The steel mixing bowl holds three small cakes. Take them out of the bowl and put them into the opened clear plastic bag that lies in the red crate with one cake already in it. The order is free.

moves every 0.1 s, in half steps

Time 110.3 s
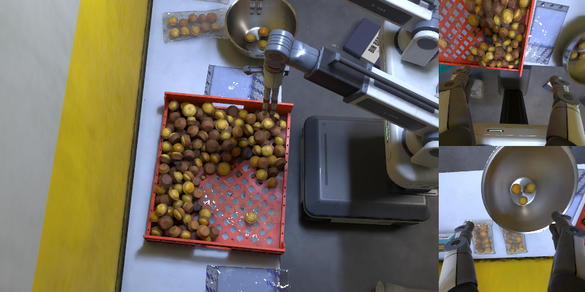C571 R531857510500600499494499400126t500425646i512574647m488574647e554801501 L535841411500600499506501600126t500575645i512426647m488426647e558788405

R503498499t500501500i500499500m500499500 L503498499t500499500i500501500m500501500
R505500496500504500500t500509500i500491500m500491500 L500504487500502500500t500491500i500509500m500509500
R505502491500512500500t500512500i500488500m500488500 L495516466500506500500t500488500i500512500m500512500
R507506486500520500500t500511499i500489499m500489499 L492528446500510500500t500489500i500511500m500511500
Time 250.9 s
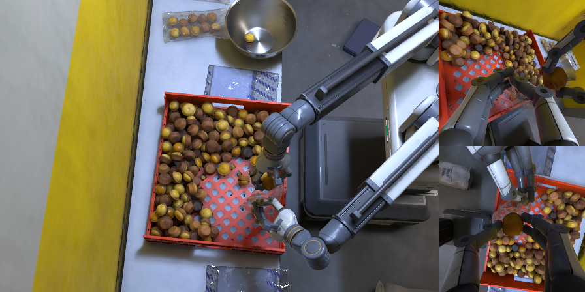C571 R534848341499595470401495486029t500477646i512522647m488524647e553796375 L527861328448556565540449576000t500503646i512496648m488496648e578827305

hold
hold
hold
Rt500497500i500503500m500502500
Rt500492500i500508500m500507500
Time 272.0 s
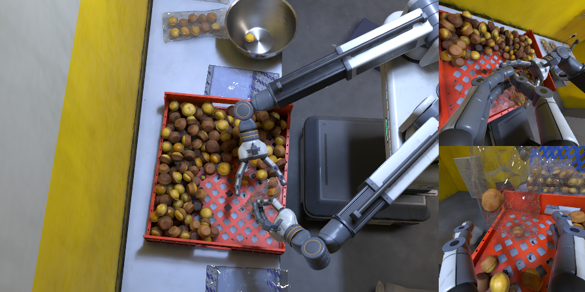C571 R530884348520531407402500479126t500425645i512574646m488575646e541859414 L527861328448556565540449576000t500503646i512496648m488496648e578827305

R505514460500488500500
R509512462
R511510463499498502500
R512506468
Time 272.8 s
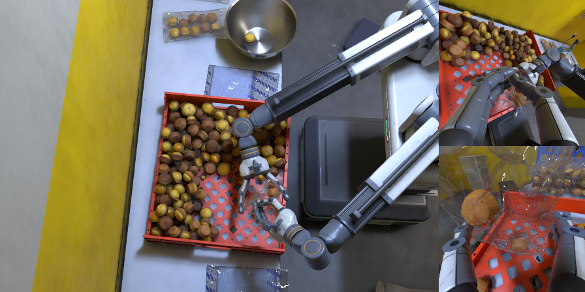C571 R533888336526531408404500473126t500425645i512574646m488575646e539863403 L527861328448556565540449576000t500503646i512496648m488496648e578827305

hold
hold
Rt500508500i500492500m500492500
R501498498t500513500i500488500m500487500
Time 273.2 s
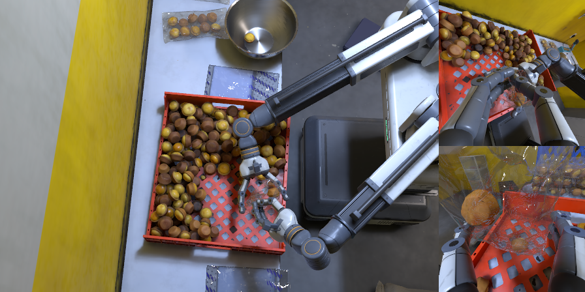C571 R533888336525531408404500473122t500430646i512569647m488569647e539863403 L527861328448556565540449576000t500503646i512496648m488496648e578827305

Rt500512500i500489500m500488500
R503498499t500509500i500489500m500489500
R503498499t500506500i500496500m500495500
Rt500505500i500496500m500495500
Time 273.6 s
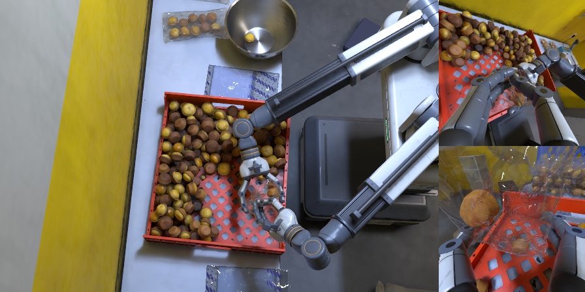C571 R533889336525531408404500473099t500441646i512558647m488557647e539864402 L527861328448556565540449576000t500503646i512496648m488496648e578827305

R501498498t500496500m500498500
Rt500497500i500496500m500496500
R503498499t500499500i500495500m500496500
R503498499501500498500t500503500m500495500
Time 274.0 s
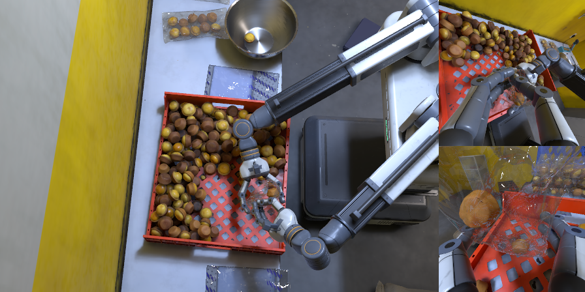C571 R533889335526531408404500473096t500440646i512554647m488553647e539864402 L527861328448556565540449576000t500503646i512496648m488496648e578827305

Rt500504500i500496500m500496500
R501498498t500504500i500496500m500496500
hold
Ri500497500m500498500
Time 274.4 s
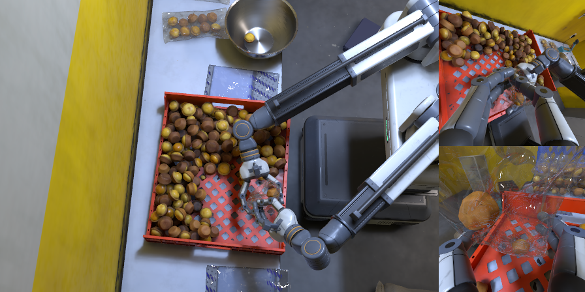C571 R533889335526531409404501473088t500444646i512550647m488549647e539864401 L527861328448556565540449576000t500503646i512496648m488496648e578827305

R502498501t500501500m500498500
Rt500501500i500498500
Rt500502500i500498500m500498500
Ri500498500m500498500
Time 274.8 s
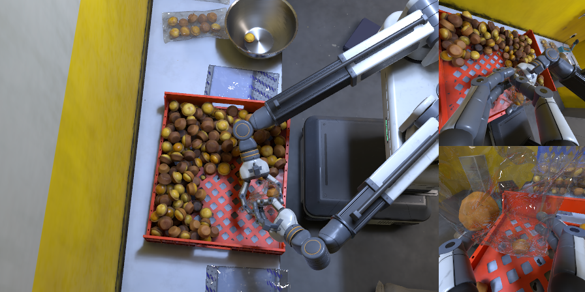C571 R533889335526531409404501473086t500445646i512549647m488547646e539864401 L527861328448556565540449576000t500503646i512496648m488496648e578827305

Rt500502500i500498500
Ri500498500m500498500
Ri500498500
Rt500502500i500498500m500498500
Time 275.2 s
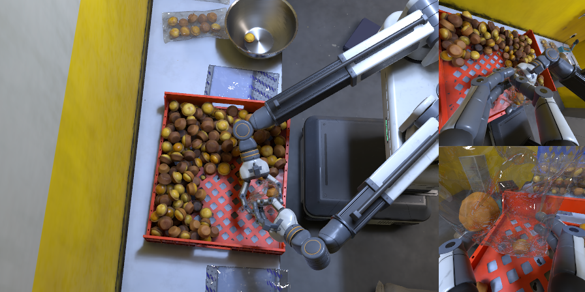C571 R533889335526531409404501473083t500446646i512547647m488546646e539864401 L527861328448556565540449576000t500503646i512496648m488496648e578827305

Ri500498500
Rm500498500
Rt500502500i500498500
Rm500498500
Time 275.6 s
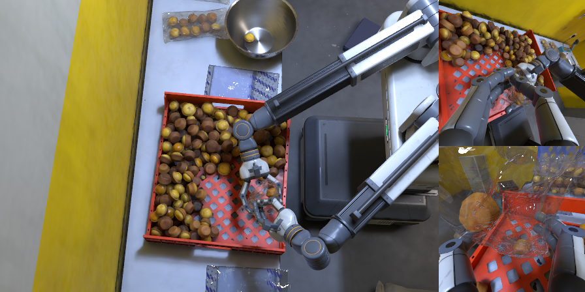C571 R533889335526531409404501473079t500448646i512545646m488544646e539864401 L527861328448556565540449576000t500503646i512496648m488496648e578827305

Ri500498500
Rm500498500
Rt500502500
Ri500498500m500498500
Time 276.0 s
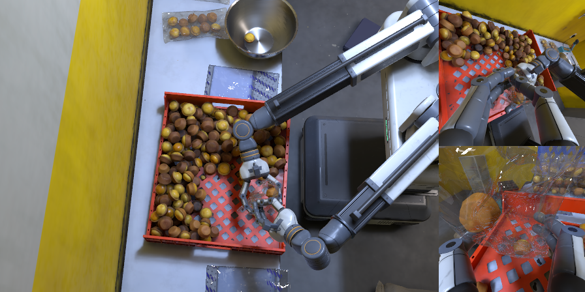C571 R533889335526531409404501473077t500449646i512544646m488543646e539864401 L527861328448556565540449576000t500503646i512496648m488496648e578827305

hold
hold
Rt500501500
Ri500499500m500499500
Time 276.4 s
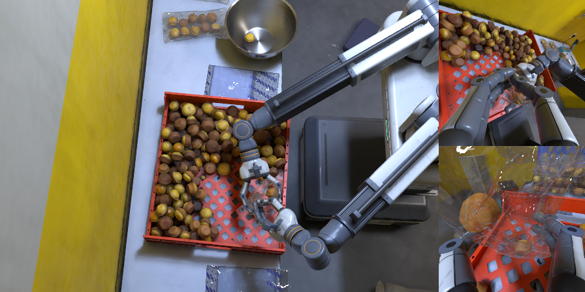C571 R533889335526531409404501473075t500450645i512543646m488542646e539864401 L527861328448556565540449576000t500503646i512496648m488496648e578827305

hold
Rt500501500m500498500
Ri500499500
hold
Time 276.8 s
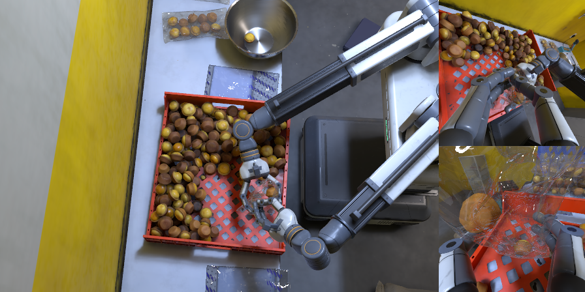C571 R533889335526531409404501473074t500450645i512542646m488541646e539864401 L527861328448556565540449576000t500503646i512496648m488496648e578827305

Rt500501500
Ri500499500
hold
Rt500501500
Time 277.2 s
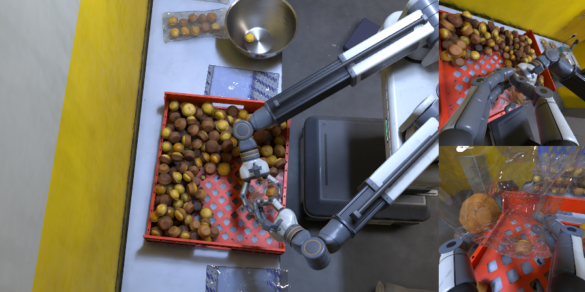C571 R533889335526531409404501473073t500451645i512542646m488541646e539864401 L527861328448556565540449576000t500503646i512496648m488496648e578827305

Ri500499500m500499500
hold
Rt500501500
Ri500499500
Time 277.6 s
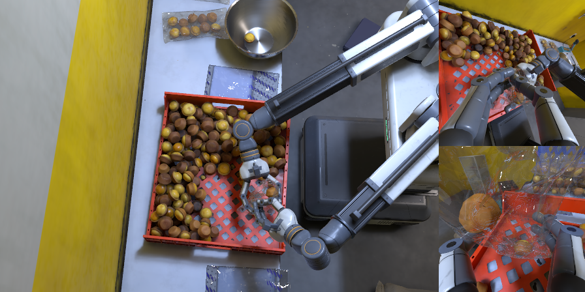C571 R533889335526531409404501473072t500451645i512542646m488541646e539864401 L527861328448556565540449576000t500503646i512496648m488496648e578827305

hold
Rt500501500m500499500
Ri500499500
hold
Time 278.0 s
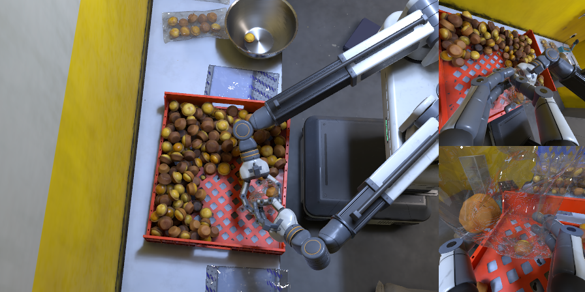C571 R533889335526531409404501473072t500452645i512541646m488540646e539864401 L527861328448556565540449576000t500503646i512496648m488496648e578827305

hold
Rt500501500i500499500
Rm500499500
hold
Ri500499500
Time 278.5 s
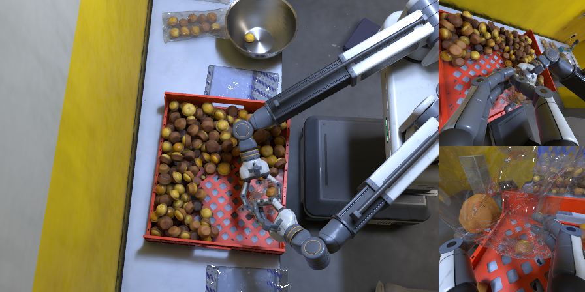C571 R533889335526531409404501473071t500452645i512541647m488540646e539864401 L527861328448556565540449576000t500503646i512496648m488496648e578827305

hold
hold
hold
hold
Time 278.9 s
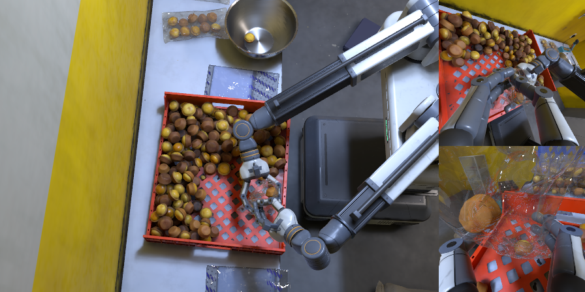C571 R533889335526531409404501473071t500452645i512541647m488540646e539864401 L527861328448556565540449576000t500503646i512496648m488496648e578827305

hold
hold
hold
hold
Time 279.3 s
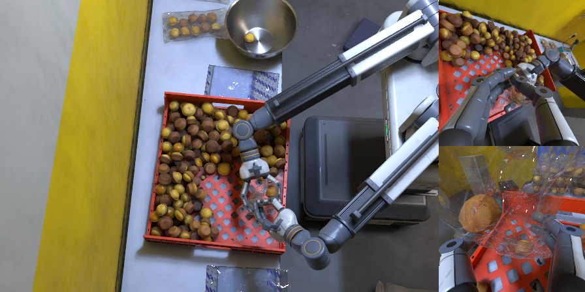C571 R533889335526531409404501473071t500452645i512541647m488540646e539864401 L527861328448556565540449576000t500503646i512496648m488496648e578827305

hold
hold
hold
hold
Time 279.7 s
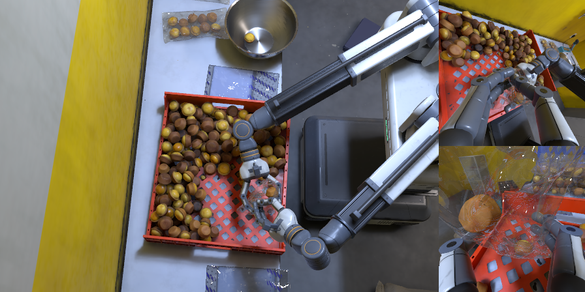C571 R533889335526531409404501473071t500452645i512541647m488540646e539864401 L527861328448556565540449576000t500503646i512496648m488496648e578827305

hold
hold
hold
hold
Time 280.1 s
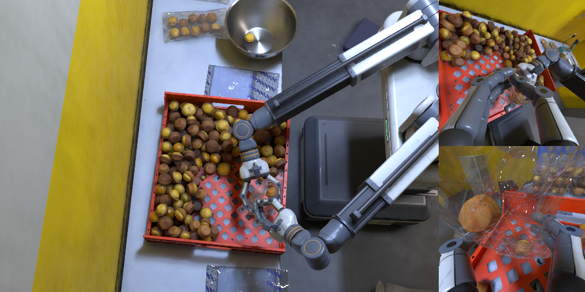C571 R533889335526531409404501473070t500452645i512541647m488540646e539864401 L527861328448556565540449576000t500503646i512496648m488496648e578827305

hold
hold
hold
hold
